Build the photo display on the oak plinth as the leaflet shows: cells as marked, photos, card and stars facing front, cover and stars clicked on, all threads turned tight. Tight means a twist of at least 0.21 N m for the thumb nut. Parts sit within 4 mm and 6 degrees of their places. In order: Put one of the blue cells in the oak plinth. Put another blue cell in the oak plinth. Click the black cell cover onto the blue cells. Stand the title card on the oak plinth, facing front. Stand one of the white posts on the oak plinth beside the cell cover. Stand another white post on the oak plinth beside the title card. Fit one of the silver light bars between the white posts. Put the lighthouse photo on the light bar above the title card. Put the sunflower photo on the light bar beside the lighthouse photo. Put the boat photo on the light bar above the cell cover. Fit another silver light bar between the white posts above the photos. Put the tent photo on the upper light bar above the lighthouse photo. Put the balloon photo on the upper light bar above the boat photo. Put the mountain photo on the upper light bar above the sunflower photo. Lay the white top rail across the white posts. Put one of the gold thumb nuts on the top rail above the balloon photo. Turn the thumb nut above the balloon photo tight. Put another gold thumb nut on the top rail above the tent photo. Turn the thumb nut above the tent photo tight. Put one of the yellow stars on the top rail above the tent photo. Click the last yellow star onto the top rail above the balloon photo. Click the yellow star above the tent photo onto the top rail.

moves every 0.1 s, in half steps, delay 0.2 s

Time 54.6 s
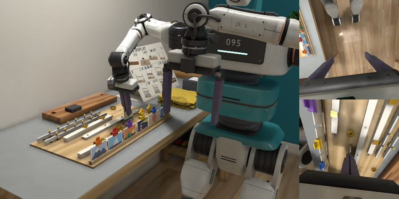C517 R483623593515596525415500552002e500531641 L530575457500600500585500447128e602518438

R464476560500502500500e545492516
R454486575e546492517
R450492582e535494509
R448496583502500501500e524492507
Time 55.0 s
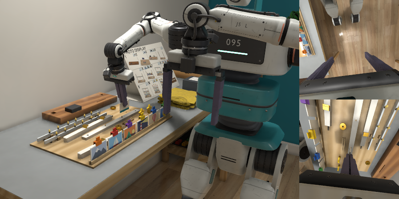C517 R477618603516596524415501553002e507530644 L531575457500600500585500447128e602518438

R448496583e518496505
R448496583502502501500e506500502
R448496583
R448496583
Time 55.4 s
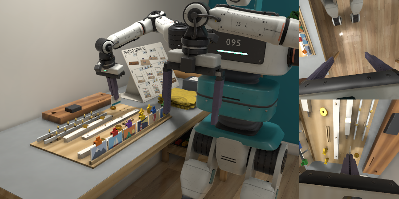C517 R464616624516596524416501554002e514529646 L531575457500600500585500447128e602518438

R448498583e488504497
R448498581e482506495
R455502571e482508495
R465508556e482508495
